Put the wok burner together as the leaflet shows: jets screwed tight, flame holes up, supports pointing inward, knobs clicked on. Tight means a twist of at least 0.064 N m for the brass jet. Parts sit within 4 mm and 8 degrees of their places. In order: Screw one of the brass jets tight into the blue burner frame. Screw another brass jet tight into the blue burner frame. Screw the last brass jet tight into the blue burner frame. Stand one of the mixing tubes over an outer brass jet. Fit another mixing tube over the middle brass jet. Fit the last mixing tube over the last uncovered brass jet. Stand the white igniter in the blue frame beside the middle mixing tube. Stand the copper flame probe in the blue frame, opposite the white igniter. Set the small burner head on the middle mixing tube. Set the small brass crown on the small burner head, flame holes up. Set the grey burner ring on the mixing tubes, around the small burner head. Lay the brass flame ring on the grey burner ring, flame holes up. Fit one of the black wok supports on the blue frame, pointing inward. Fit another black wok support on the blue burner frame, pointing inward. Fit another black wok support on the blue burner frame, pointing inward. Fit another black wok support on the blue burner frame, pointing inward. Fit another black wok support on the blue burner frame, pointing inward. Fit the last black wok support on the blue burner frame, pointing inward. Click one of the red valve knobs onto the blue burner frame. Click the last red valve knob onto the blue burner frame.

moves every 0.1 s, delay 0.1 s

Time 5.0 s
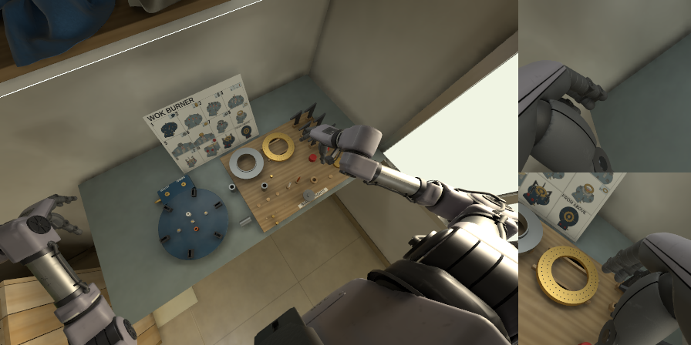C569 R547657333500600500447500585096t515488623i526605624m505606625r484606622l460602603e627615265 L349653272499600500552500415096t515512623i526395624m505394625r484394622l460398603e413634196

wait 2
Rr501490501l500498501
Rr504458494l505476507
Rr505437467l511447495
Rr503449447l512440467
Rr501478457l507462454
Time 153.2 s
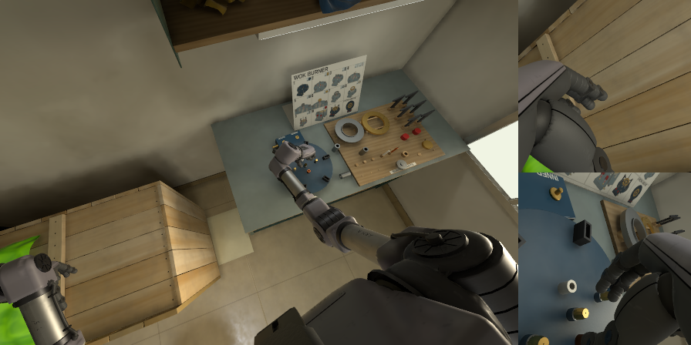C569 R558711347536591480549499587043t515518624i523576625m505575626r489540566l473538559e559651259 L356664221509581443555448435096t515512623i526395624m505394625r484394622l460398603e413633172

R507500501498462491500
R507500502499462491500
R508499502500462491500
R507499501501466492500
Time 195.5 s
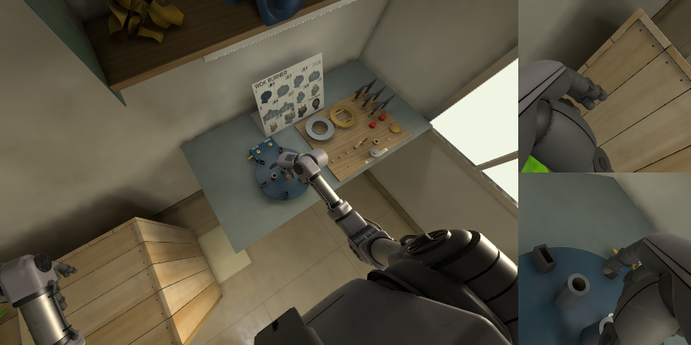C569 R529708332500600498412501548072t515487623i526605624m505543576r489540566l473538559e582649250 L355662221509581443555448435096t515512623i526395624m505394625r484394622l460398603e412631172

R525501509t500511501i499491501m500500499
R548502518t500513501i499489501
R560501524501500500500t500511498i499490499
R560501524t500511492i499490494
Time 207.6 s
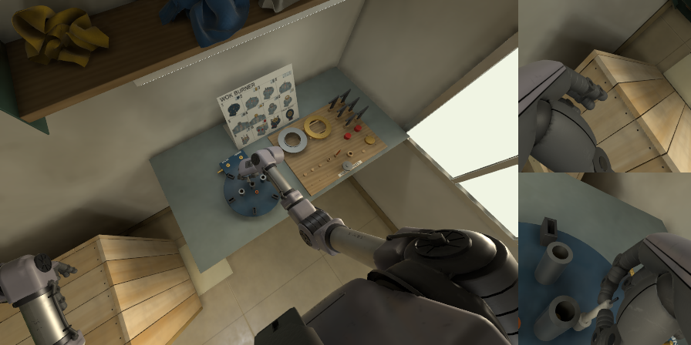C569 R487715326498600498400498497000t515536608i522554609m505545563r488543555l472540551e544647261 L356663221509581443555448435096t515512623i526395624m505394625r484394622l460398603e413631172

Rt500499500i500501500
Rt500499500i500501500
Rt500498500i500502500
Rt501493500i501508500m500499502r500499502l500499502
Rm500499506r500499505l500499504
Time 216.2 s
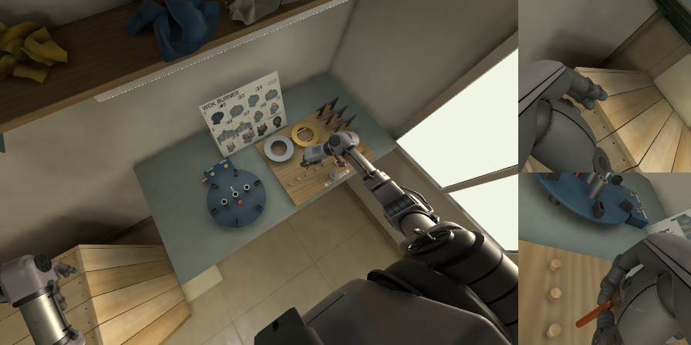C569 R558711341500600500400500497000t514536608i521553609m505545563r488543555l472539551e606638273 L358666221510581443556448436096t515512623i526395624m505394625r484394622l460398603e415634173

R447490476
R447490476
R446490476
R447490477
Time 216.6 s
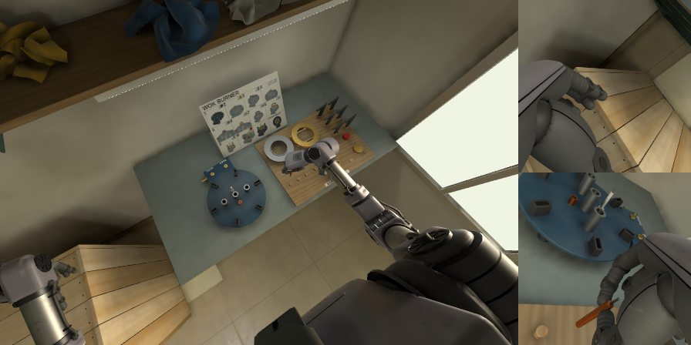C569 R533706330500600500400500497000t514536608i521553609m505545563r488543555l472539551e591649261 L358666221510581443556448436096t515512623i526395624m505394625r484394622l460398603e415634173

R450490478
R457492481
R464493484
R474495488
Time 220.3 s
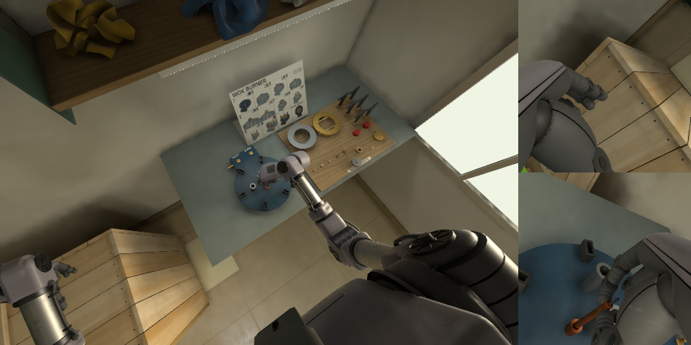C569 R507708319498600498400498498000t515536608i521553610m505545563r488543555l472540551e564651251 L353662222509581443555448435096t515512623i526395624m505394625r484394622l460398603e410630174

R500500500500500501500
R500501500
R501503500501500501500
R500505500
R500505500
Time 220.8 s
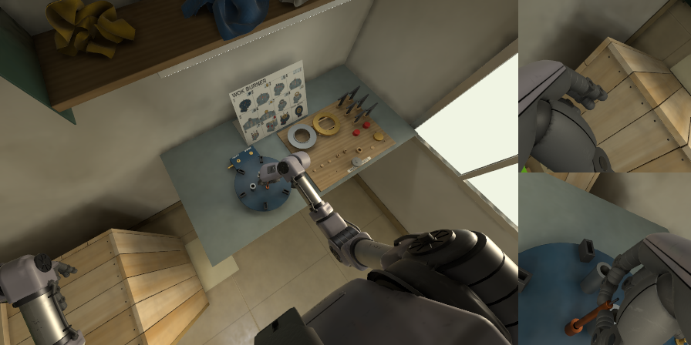C569 R508709319497600498400497498000t515536608i521553610m505545563r488543555l472540551e564651251 L353662222509581443555448435096t515512623i526395624m505394625r484394622l460398603e410630174

R499505500
R500505500
R500505500
R500505500
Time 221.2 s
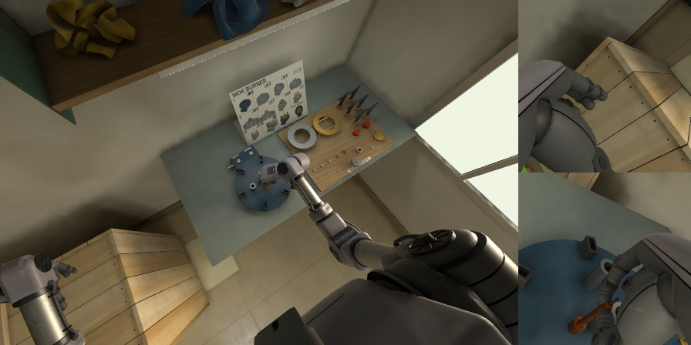C569 R507711319497600498400497498000t515536608i521553610m505545563r488543555l472540551e564651251 L353662222509581443555448435096t515512623i526395624m505394625r484394622l460398603e410630174

R500505500
R500505500
R500505500
R500505500
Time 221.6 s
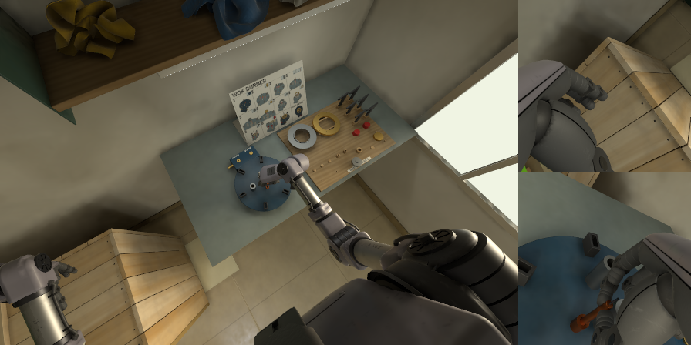C569 R507714319497600499400497498000t515536608i521553610m505545563r488543555l472540551e564651251 L353662222509581443555448435096t515512623i526395624m505394625r484394622l460398603e410630174

R500505500
R500500500
hold
hold
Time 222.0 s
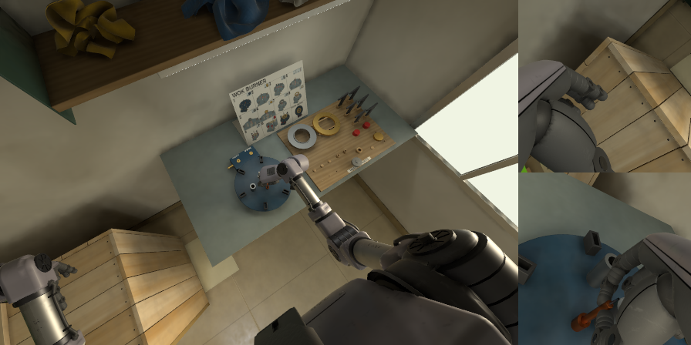C569 R507714319497600499400497498000t515536608i521553610m505545563r488543555l472540551e564651251 L353662222509581443555448435096t515512623i526395624m505394625r484394622l460398603e410631174

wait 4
Rt501504499i500496498
Rt500499500i500499500
Ri500501500
Rt500499500
Rt500499500i500502500
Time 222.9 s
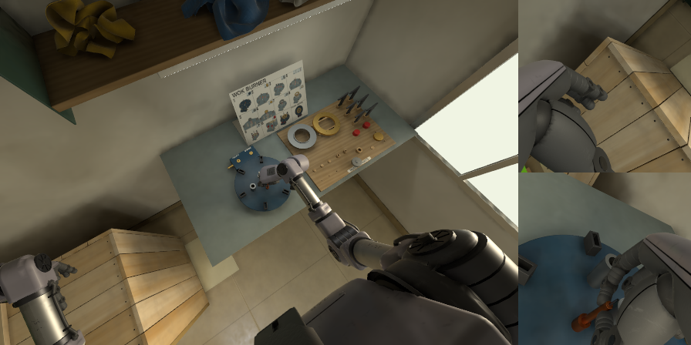C569 R507714319497600499400497498000t515534608i521554610m505545563r488543555l472540551e564651251 L353662222509581443555448435096t515512623i526395624m505394625r484394622l460398603e410630174

Ri500502500
Rt501494500i501506500m500500501r500499501l500500501
Rt501493500i501509500m500499505r500499505l500499504
Rt501496500i501507500m500499506r500499505l500499504
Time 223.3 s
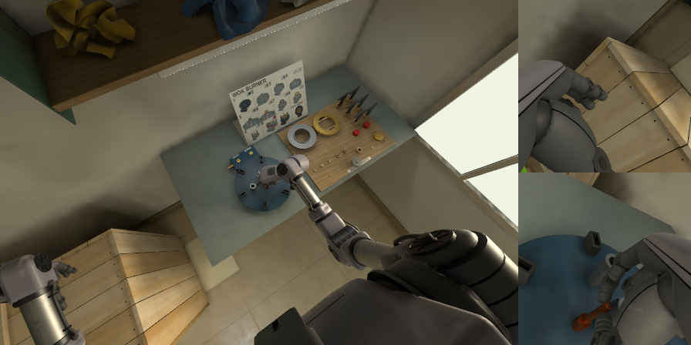C569 R507714319497600499400497498008t516529608i522560610m505544564r488542557l472540552e564651251 L353662222509581443555448435096t515512623i526395624m505394625r484394622l460398603e410630174

Rm500500506r500499505l500499504
Rt500501500m500500506r500499505l500499504
Rm500500505r500499505
Rr500499504l500499503
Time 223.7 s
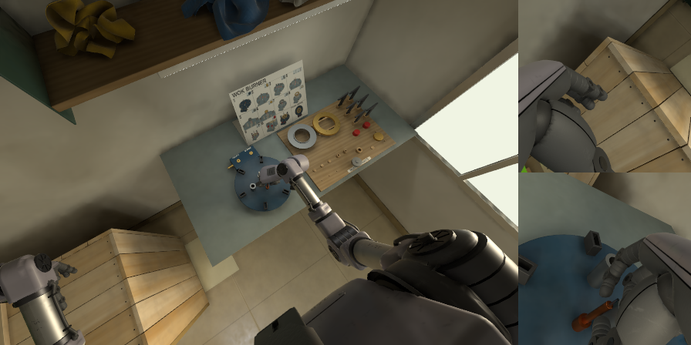C569 R507714319497600499400497498010t516529608i522564610m505544571r489541563l473539557e564651251 L353662222509581443555448435096t515512623i526395624m505394625r484394622l460398603e410630174

Rm500500502l500499502
R500499500
hold
R500494500
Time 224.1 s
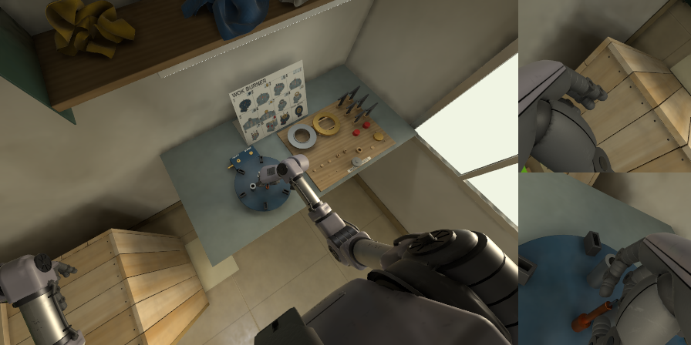C569 R507714319497600499400497498010t516529608i522564610m505544574r489540566l473538560e564651251 L353662222509581443555448435096t515512623i526395624m505394625r484394622l460398603e410630174

R501486500
R506476502
R514469504
R515473504
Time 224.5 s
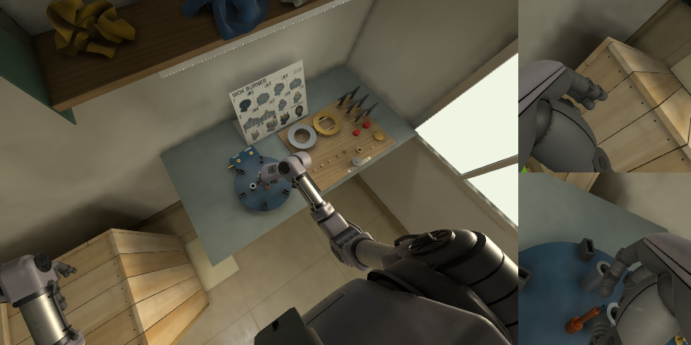C569 R509707320497600499400497498010t516529608i522564610m505544574r489540566l473538560e565651251 L353662222509581443555448435096t515512623i526395624m505394625r484394622l460398603e410630174

R507488501
hold
hold
hold
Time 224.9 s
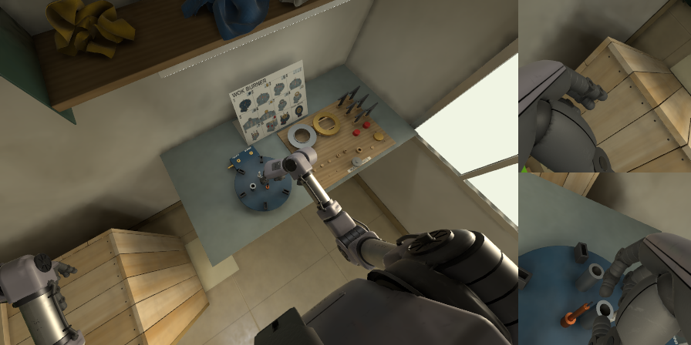C569 R512702320497600499400497498010t516529608i522564610m505544574r489540566l473538560e570650251 L353662222509581443555448435096t515512623i526395624m505394625r484394622l460398603e410630174

Rt500499501i500502502m500500501
Rt499493509i501511511m500501514
Rt499477516i502527516m500515536
Rt500469514i503536511m500547547
Rt500468505i503529502m500558534
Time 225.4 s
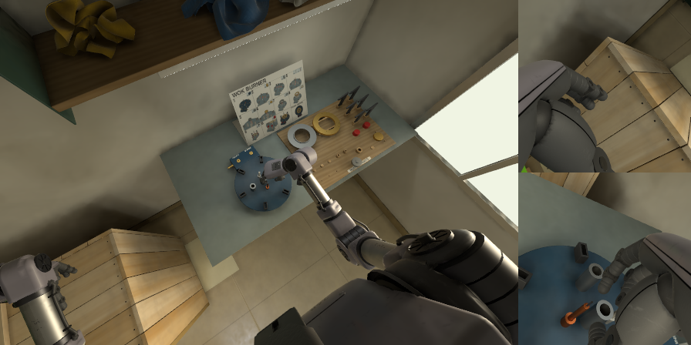C569 R512702320497600499400497498026t515520618i523577622m505545591r489540566l473538560e570650252 L353662222509581443555448435096t515512623i526395624m505394625r484394622l460398603e410630174

Rm500542513
Rt500490498m500522501
hold
Ri500502499m500505500
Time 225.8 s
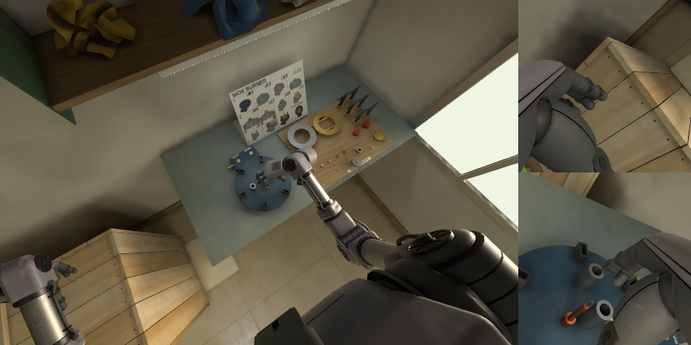C569 R512702320497600499400497498096t515489623i526604625m505603625r489540566l473538560e570650252 L353662222509581443555448435096t515512623i526395624m505394625r484394622l460398603e410630174

R506500501t500507502i500498501m500497500
R527500506t500510501i500495500m500493500
R549500511t500513501i499493500m500490500
R562502514500500499500t500511500i499491500m500489500
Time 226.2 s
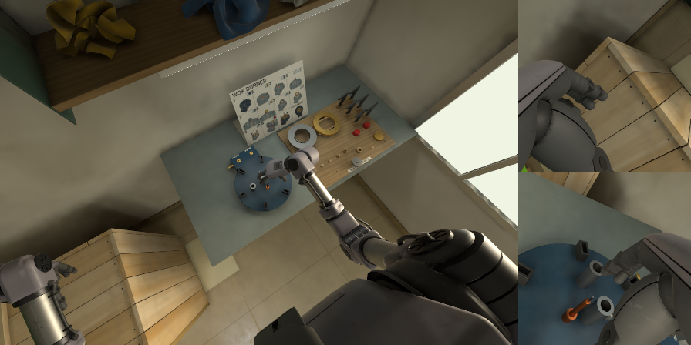C569 R516702321497600499400497498093t515494624i525600626m505602625r489540566l473538560e575649253 L353662222509581443555448435096t515512623i526395624m505394625r484394622l460398603e410630174

R561504514t500511500i499491500m500489500
R559505514t500505500i499490500m500490500
R561504514t500504500i500497500m500495500
R561504513500500499500i500497500m500496500
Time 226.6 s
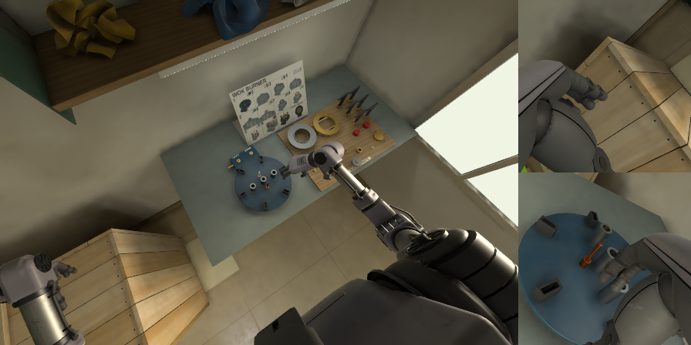C569 R541703327498600499400498498066t515507625i524588626m505588625r489540566l473538560e600639260 L353662222509581443555448435096t515512623i526395624m505394625r484394622l460398603e410630174

R560504513501500499500t500503500i500501500m500499500
R561505514t500507500i500498500m500497500r500500498l500500498
R562504514t500501500m500499500r500500501l500499500
R561504514500500499500t500502500i500499500m500498500r500500501l500500501
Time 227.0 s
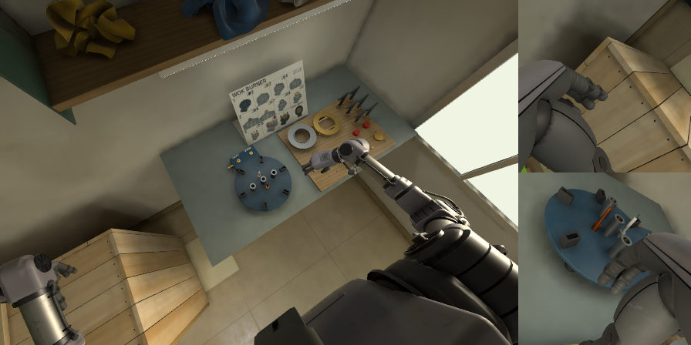C569 R566705332499600499400499498061t515510625i524587626m505585625r489540565l473538559e617625266 L353662222509581443555448435096t515512623i526395624m505394625r484394622l460398603e410630174

R557505513t500497500i500499500m500501500r500500501l500500501
R551508512
R543512510
R526518505501500499500
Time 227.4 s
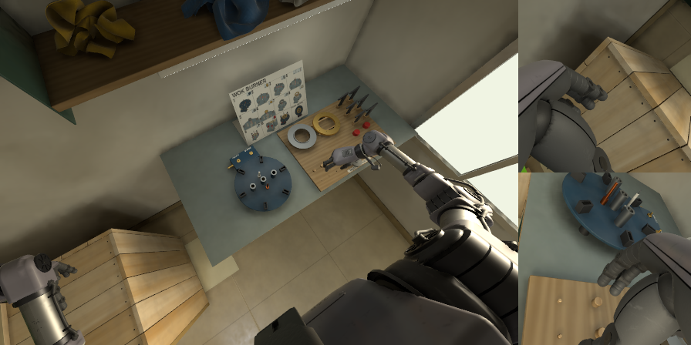C569 R591707338499600499400499498060t515510625i524585626m505585625r489540566l473537560e621617273 L353662222509581443555448435096t515512623i526395624m505394625r484394622l460398603e410630174

R510522502
R501516499500500499500
hold
hold
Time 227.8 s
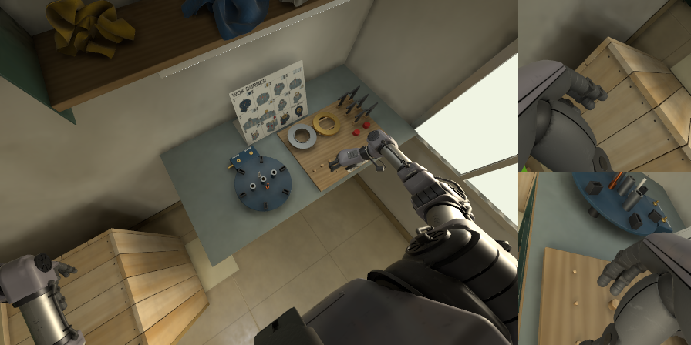C569 R598714339499600500400499498061t515509625i524585626m505585625r489540566l473537560e615622276 L353662222509581443555448435096t515512623i526395624m505394625r484394622l460398603e410630174

hold
B500499500
B499490500
B498475500
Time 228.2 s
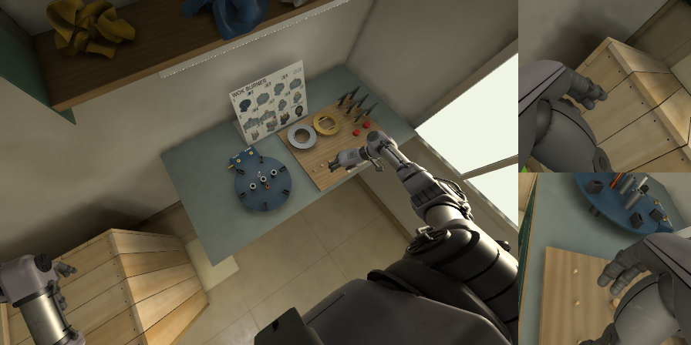C569 R598714339500600500400500498061t515509625i524585626m505585625r489540566l473537560e617622277 L353662223509581443555448435096t515512623i526395624m505394625r484394622l460398603e411630174

B496459500
B495449500
B495445500
B495450500
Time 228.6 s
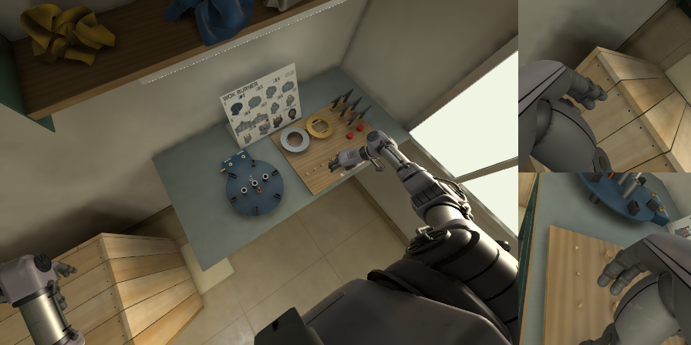C570 R602716336500600500400500498061t515509625i524585626m505585625r489540566l473537560e620624273 L358664219509581443555448435096t515512623i526395624m505394625r484394622l460398603e414632171

B496459500
B498475500
hold
hold
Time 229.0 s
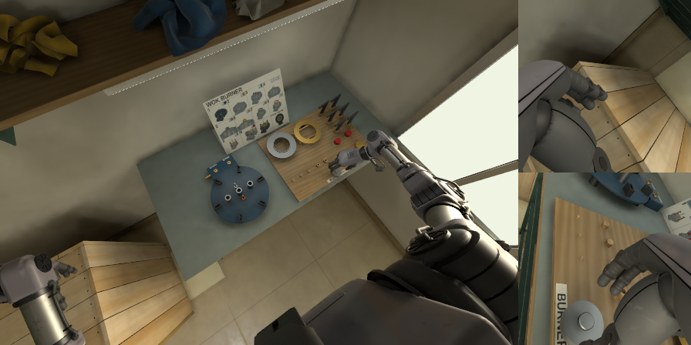C569 R597713339500600500400500497061t515509625i524585626m505585625r489540566l473537560e614621276 L353661221510581443555448435096t515512623i526395624m505394625r484394622l460398603e409630173

hold
hold
hold
hold
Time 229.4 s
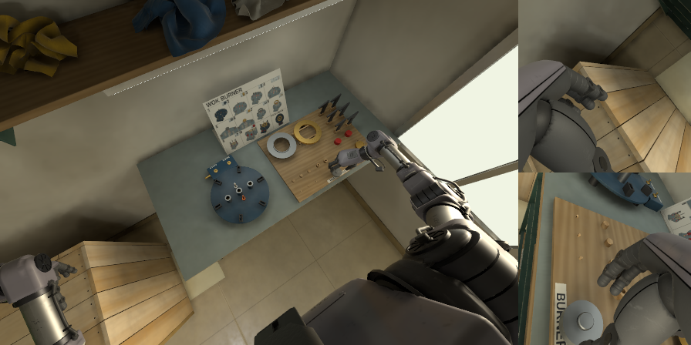C569 R596713338500600500400500497061t515509625i524585626m505585625r489540566l473537560e614621276 L351661221509581443555448435096t515512623i526395624m505394625r484394622l460398603e408630172

R500508500
R500516499
R498521499
R499520499
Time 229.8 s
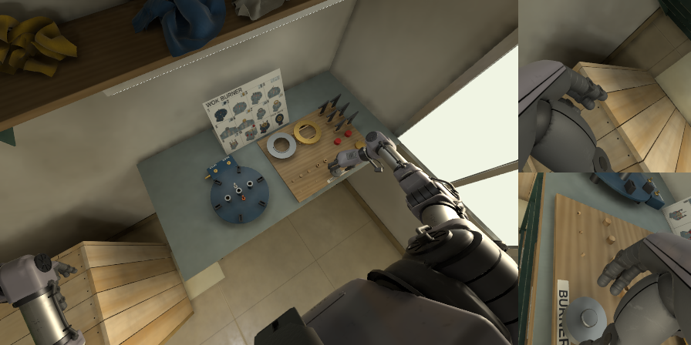C569 R596717338500600500400500497061t515509625i524585626m505585625r489540566l473537560e611623277 L351661221509581443555448435096t515512623i526395624m505394625r484394622l460398603e408630172

R499514500
R500509499
R501504500
hold
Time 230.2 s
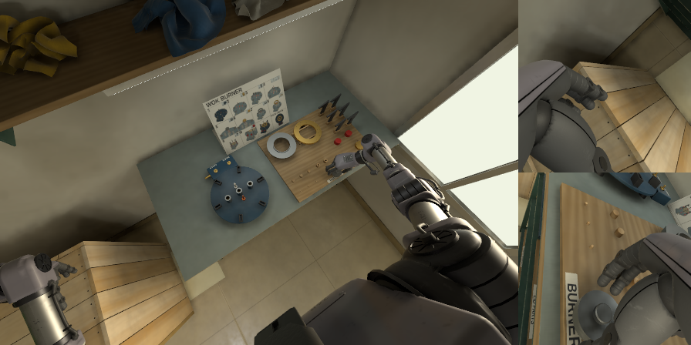C569 R596723338500600500400500497061t515509625i524585626m505585625r489540566l473537560e604626280 L351661221509581443555448435096t515512623i526395624m505394625r484394622l460398603e408630172

R499500500
Rt500501500m500498500
Rt500505500i500497500m500495500
Rm500495500
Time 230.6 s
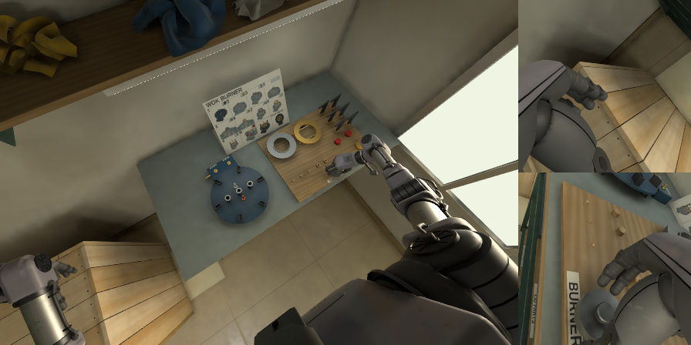C569 R596723338500600500400500497061t515509625i524585626m505585625r489540566l473537560e604627280 L351661221510581443555448435096t515512623i526395624m505394625r484394622l460398603e408630172

Rt500504500i500496500m500495500
Rt500504500i500496500m500495500
Rt500504500i500496500m500495500
Rt500499500i500495500m500495500
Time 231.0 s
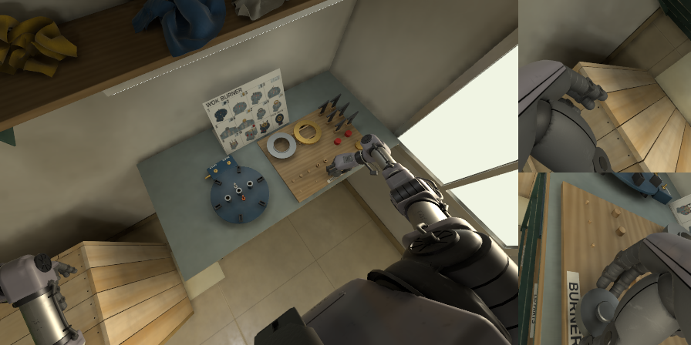C569 R595723338500600500400500497050t515514625i523580626m505578626r489540566l473537560e604627280 L351661221510581443555448435096t515512623i526395624m505394625r484394622l460398603e408630172

Ri499495500m500500499
Ri499494500
Ri499494500m500501500
Rt500506499i500497499m500497500
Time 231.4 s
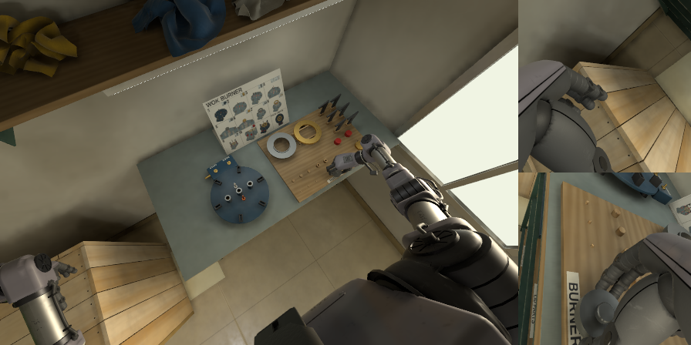C569 R595723338500600500400500497049t515512625i523575626m505577625r489540566l473537560e604627280 L351661221510581443555448435096t515512623i526395624m505394625r484394622l460398603e408630172

Rt501516498i500494498m500492499r500500497l500500498
Rt502525496i499490497m500489497
Rt502524496i499488498m500489497r500500497l500500497
Rt502524496i499487498m500488497r500500497
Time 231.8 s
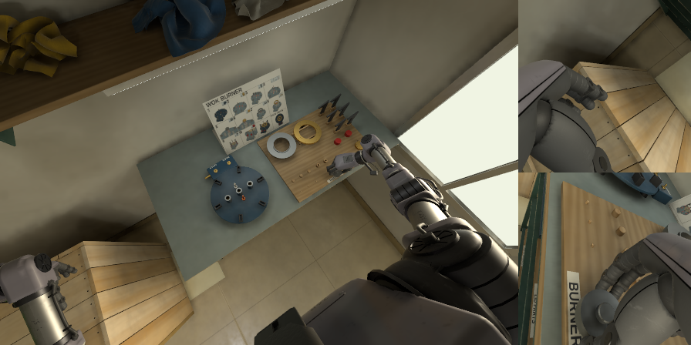C569 R596723338500600500400500497045t515514624i523574625m505575625r489540564l473537558e604627280 L351661221510581443555448435096t515512623i526395624m505394625r484394622l460398603e408630172

Rr500500497l500500498
Rt502524495r500500497l500500498
Rr500501497l500500498
hold
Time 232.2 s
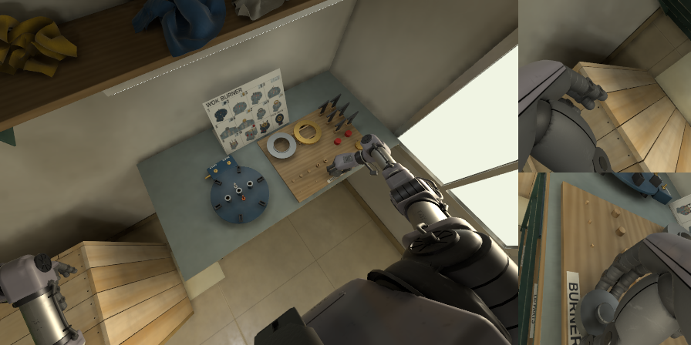C569 R595723338500600500400500497045t515514624i523574626m505574625r489540560l473537555e604627280 L351661221510581443555448435096t515512623i526395624m505394625r484394622l460398603e408630172

R500499500i499487497r500501497l500501498
R501494501
R499487501
R490482499r500501499l500501498
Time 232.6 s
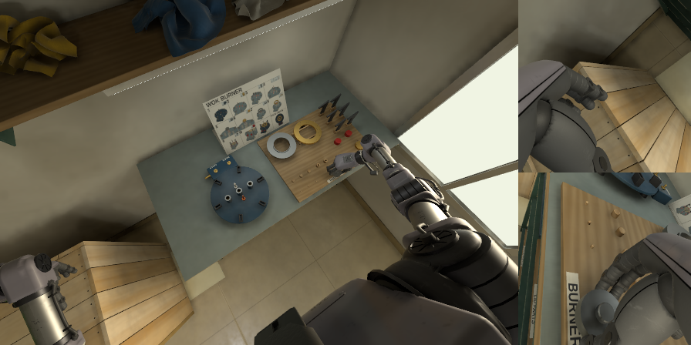C569 R595722338500600500400500497045t515515624i523574626m505575625r488541557l473538553e606626278 L351661221510581443555448435096t515512623i526395624m505394625r484394622l460398603e408630172

R476479497
R459482495
R448485494
R441487492
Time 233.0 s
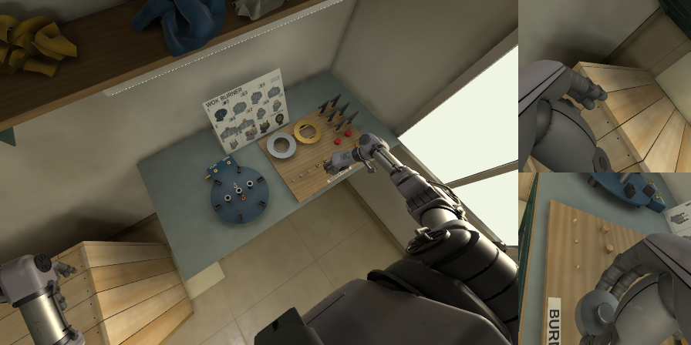C569 R586715337501600500400501497045t515515624i523574626m505575625r488542556l472539551e612624273 L352661221510581443555448435096t515512623i526395624m505394625r484394622l460398603e408630172

R440487492
R441488493
R441488494
R440488493
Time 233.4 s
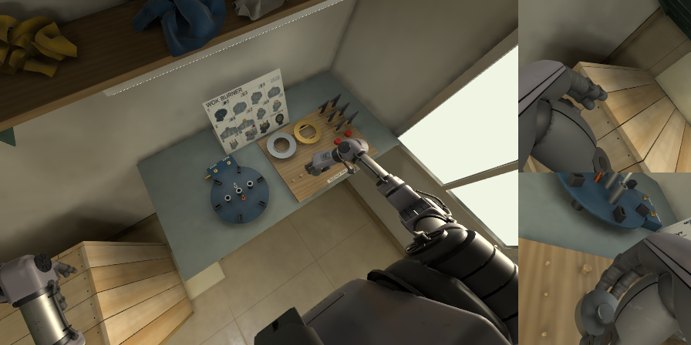C569 R562709334501600500400501497045t515515624i523574626m505575625r488542556l472539551e608631266 L352661221509581443555448435096t515512623i526395624m505394625r484394622l460398603e408630172

R442488493
R440488493
R440488494
R442488493
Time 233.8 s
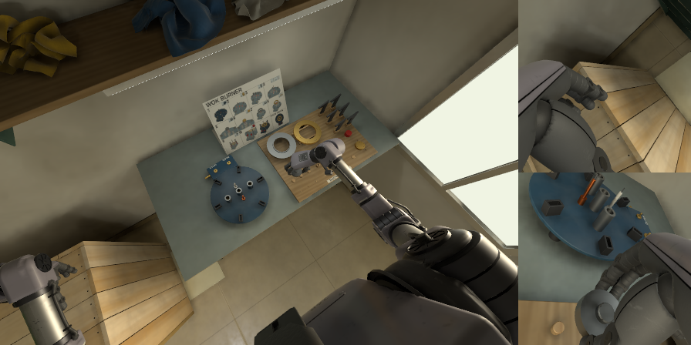C569 R534704331500600500400500497045t515515624i523574626m505575625r488542556l472539551e587644261 L351661221509581443555448435096t515512623i526395624m505394625r484394622l460398603e408630172

R443488493
R446489493
R453490495
R463492496
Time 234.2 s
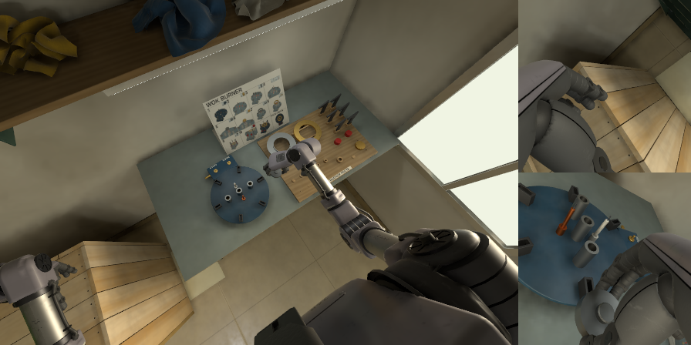C569 R513700328500600500400500498045t515515624i523574626m505575625r488542556l472539551e569648259 L351661221509581443555448435096t515512623i526395624m505394625r484394622l460398603e408630172

R471494496
R485497498
R495498499
R500499500
